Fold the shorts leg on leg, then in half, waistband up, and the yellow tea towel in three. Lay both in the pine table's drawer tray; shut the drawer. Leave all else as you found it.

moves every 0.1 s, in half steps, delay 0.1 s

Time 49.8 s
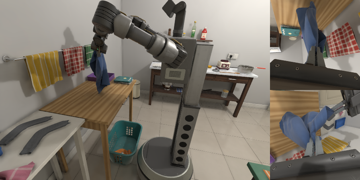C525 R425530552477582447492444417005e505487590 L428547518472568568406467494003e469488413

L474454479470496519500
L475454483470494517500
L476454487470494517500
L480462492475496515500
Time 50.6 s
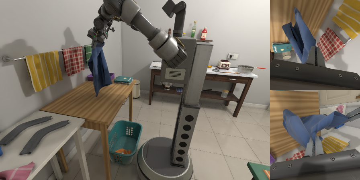C525 R425530552477582447492444417005e505487590 L420533514456579542413450503003e479470428

L502498499
hold
hold
hold
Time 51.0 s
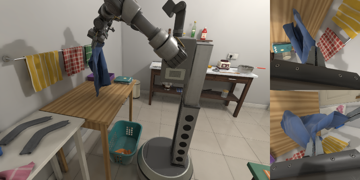C525 R425530552477582447492444417005e505487590 L420533514456579543414450503003e480469429

L502498499
hold
hold
hold
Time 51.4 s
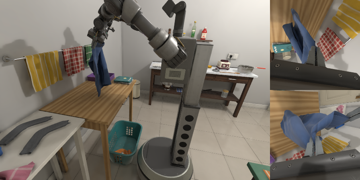C525 R425530552477582447492444417005e505487590 L420533514456579543414450503003e480469429

R502500499500500500540
R502500499500500500540
R500500500500500500540
R500498500500500500540
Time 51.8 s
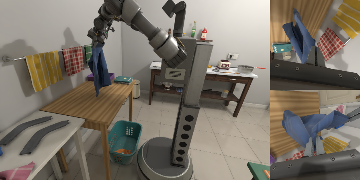C525 R425530552477582447492444417016e505487590 L420533514456579543414450503003e480469429

R502498499500500500528
hold
hold
hold
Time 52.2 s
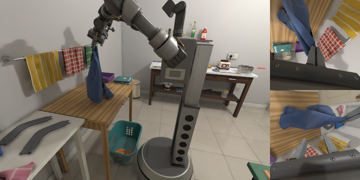C525 R425530552477582447492444417051e505487590 L420533514456579543414450503003e480469429

hold
hold
R509496514500498506500 L499488504497500503500
R520490527500494513500 L496476508494498506500
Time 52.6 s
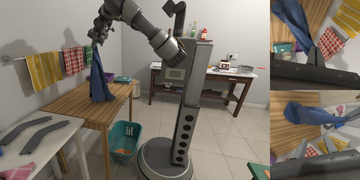C525 R425530552477582447492444417051e505487590 L420533514456579543414450504003e480469429

R533486548499488522500 L494462515488498508500
R544484561497486528500 L494454519483498512500
R549488563498484532500 L492452520482498515500
R549492555499484534500e577534602 L493458517482496515500
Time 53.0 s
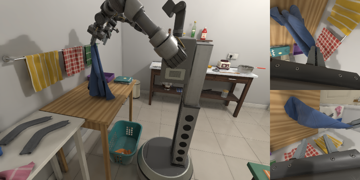C525 R432528561468577444508444418051e513490606 L418526516450579535417445507003e484465436

R545496544500486532500e576532586 L491464511485498512500
R544500536502488531500 L492468509488498508500
R545510531505488532500 L492470509492498507500
R545522533507488533500 L496470512494498506500
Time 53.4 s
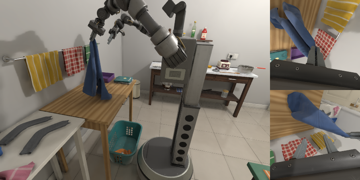C525 R441528570457569442528449419051e528497625 L417519519444579526421440512003e490462447

R546534535508490535500 L496472514495500504500
R547544532507490533500 L497474516495500504500
R546556529507490533500 L496476512495500504500
R544566525507490532500 L496476508496498506500
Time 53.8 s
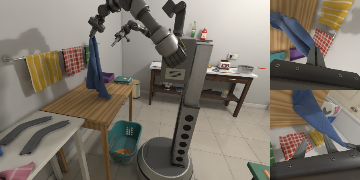C525 R450535577446560442545462419051e543508638 L416514522442578522422439514003e493462454

R545574520507492532500 L496478508495500504500
R544574517506492530500 L499480509497500503500
R541578514505492528500 L499484509497500503500
R538582512507492525500e567544515 L498486505496498506500e503506520
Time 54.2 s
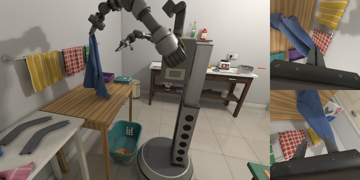C525 R459550581437550441556477421051e559521645 L415510524440578520424437516003e495462459

R536580507507492525500e558536510 L499490504e500508519
R535582505507494525500 L499492504497500503500e500508517
R534584501504494524500 L499492504497500503500e501508515
R532582500503494522500 L501494504497500503500e500504513
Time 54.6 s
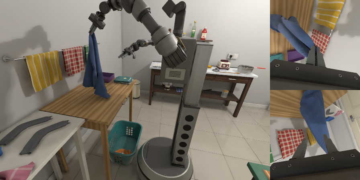C525 R466566583432541439563491423051e571529648 L415508525438577517425436517003e496463463

R525568500504494518500 Le501504510
R519550500505496513500 L500498500498500501500
R510526499
hold
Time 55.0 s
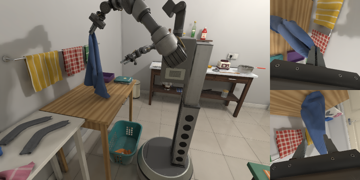C525 R470579583429534438566500425051e576535648 L415508526438577515425436518003e496464465

hold
hold
hold
hold
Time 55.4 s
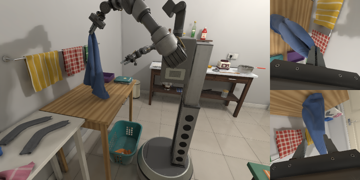C525 R471579583429534438566500425051e576535648 L415508525438577515425436518003e496464465

hold
hold
hold
hold
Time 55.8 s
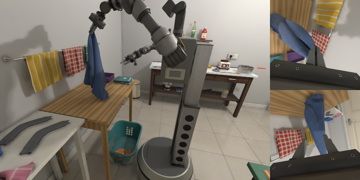C525 R471579583429534438566500425051e576535648 L415508525438577515425436518003e496464465

hold
hold
hold
hold
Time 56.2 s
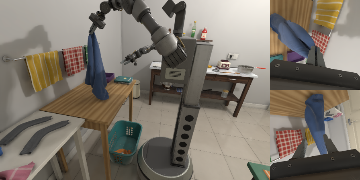C525 R471579583429534438566500425051e576535648 L415508525438577515425436518003e496464465

hold
hold
hold
hold
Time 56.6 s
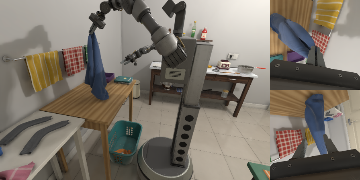C525 R471579583429534438566500425051e576535648 L415508525438577515425436518003e496464465

hold
hold
hold
hold
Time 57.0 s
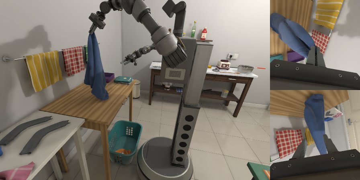C525 R471579583429534438566500425051e576535648 L415508525438577515425436518003e496464465

hold
hold
hold
hold
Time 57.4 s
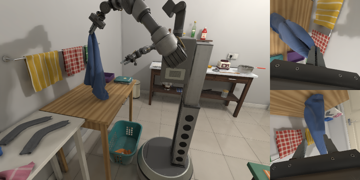C525 R471579583429534438566500425051e576535648 L415508525438577515425436518003e496464465

hold
hold
hold
hold
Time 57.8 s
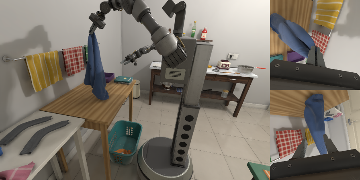C525 R471579583429534438566500425051e576535648 L415508525438577515425436518003e496464465

hold
hold
hold
hold
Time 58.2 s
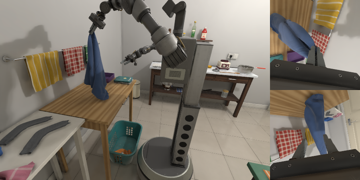C525 R471579583429534438566500425051e576535648 L415508525438577515425436518003e496464465

hold
hold
hold
hold
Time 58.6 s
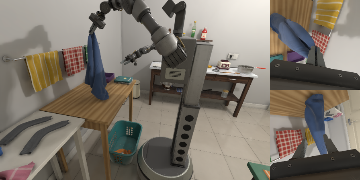C525 R471579583429534438566500425051e576535648 L415508525438577515425436518003e496464465

hold
hold
hold
hold
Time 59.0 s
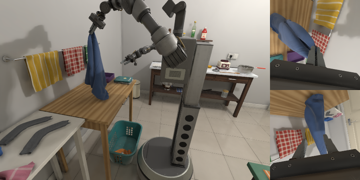C525 R471579583429534438566500425051e576535648 L415508525438577515425436518003e496464465

hold
hold
R501500497 L502496499500508500500
R501500496498498501500 L502494499500516500500
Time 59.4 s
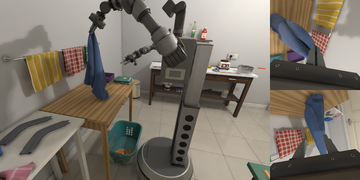C525 R471579583429534438566500425051e576535648 L415508526438577516425436518003e496464465

R499500492499498503500 L501492497501526502500
R499502490499498503500 L501492497501534502500
R499502490499498503500 L501492496500538500500
R499500492497496503500 L501492496502538499500
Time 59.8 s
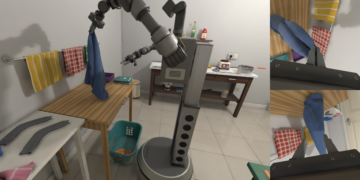C525 R470580582430533437567500426051e576536648 L415507525441576527431435532003e494462458

R500500494 L503492497502538499500
R500502494498498501500 L503492497500538500500
R499502490499496503500 L503494497500538500500
R499502490497496503500 L503494497500538500500
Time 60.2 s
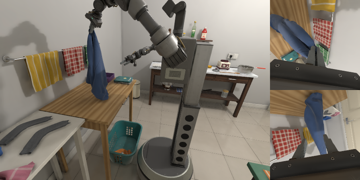C525 R470580581431531435568500427051e575536648 L415506525449577539440436547003e490462448

R499500490 L503496497500538500500
R499500492499498503500 L505498496500538500500
R499500492499496503500 L504498494502536499500
R497502492497496503500 L506498494502538499500
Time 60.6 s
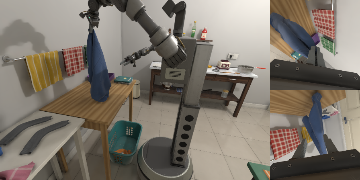C525 R470580579432529433570500429051e573537648 L416505524463577552456436563003e486464441

R497502492496496501500 L506498494500538500500
R497502492498496501500 L507500496500538500500
R497500492499496503500 L507498496500538500500
R497500492499496503500 L508498493502538499500
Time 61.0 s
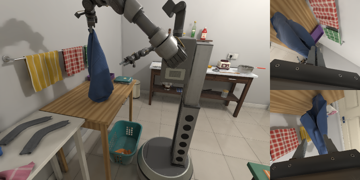C525 R469581577433527430572500431051e571538648 L417505523478577560474436572003e483466438

R497502492497496503500 L508498491502536499500
R496500493497496503500 L508498491500536500500
R496502493498496501500 L508498493500530500500
L507498496500522500500
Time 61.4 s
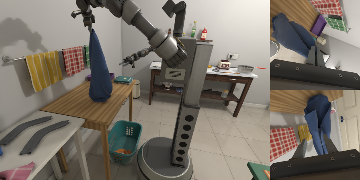C525 R468581576435524428574500433051e570539647 L418505522494577564493436576003e480470438

R501500497 L506498498500512500500
hold
hold
hold
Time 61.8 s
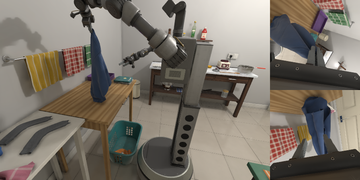C525 R468581575435524428575500433051e569539647 L419505522499577564499436577003e479471440

hold
hold
hold
hold
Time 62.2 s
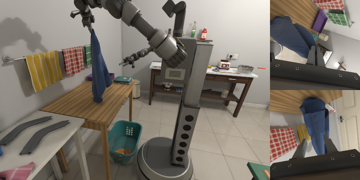C525 R468581575435524428575500433051e569539647 L419505522498577564498436577003e479471440

L501498497
hold
hold
hold
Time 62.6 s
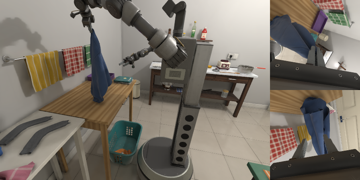C525 R468581575435524428575500433051e569539647 L419505521498577564498436577003e479471440

hold
hold
hold
hold
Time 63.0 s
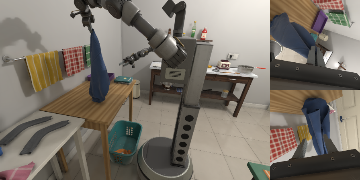C525 R468581575435524428575500433051e569539647 L419505522498577564498436577003e479471440

hold
hold
hold
hold
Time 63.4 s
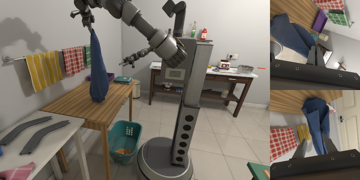C525 R468581575435524428575500433051e569539647 L419505521498577564498436577003e479471440

hold
hold
hold
hold
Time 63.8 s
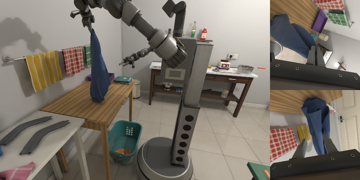C525 R468581575435524428575500433051e569539647 L419505521498577564498436577003e479471440

hold
hold
R494498483499502503484
R488496464499506503500
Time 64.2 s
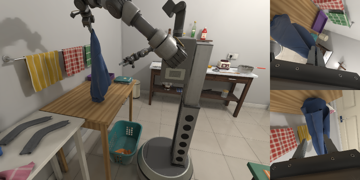C525 R468581575435524428574500433051e569539647 L419505522498577564498436577003e479471440

R481494443499512503500
R476490430497516503500
R473490421498516505500
R472490419498516505500
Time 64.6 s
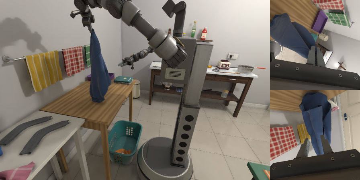C525 R464580563429522433569500427035e563542646 L419505521498577564498436577003e479471440

R472490419498516505500e428528476
R475490420497518503500
R475490420497518503500
R475490420498516505500
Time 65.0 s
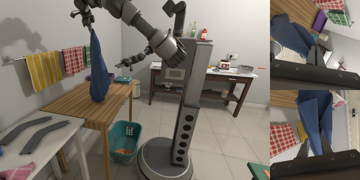C525 R459578549422519440561501421035e549549641 L419505522498577564498436577003e479471440

R475490420498516505500
R473490422497516503500e422554438
R478492436497514503500e436548442
R484494453497510503500e454538452
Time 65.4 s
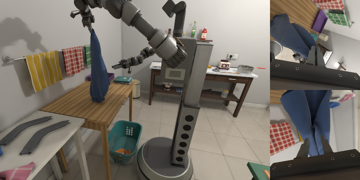C525 R453576531415515450551500414035e533559630 L419505521498577564498436577003e479471440

R493496475499506503500
hold
L503498501
hold
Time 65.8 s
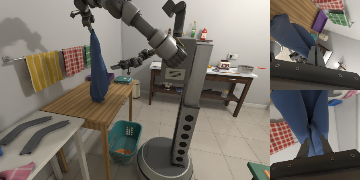C525 R452576526413514453547500412035e527564624 L419505521498577564498436577003e479471440

hold
hold
hold
hold
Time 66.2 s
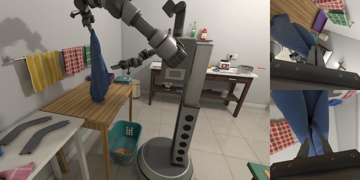C525 R452576527413514453548500412035e527564624 L419505521498577564498436577003e479471440

hold
hold
hold
hold
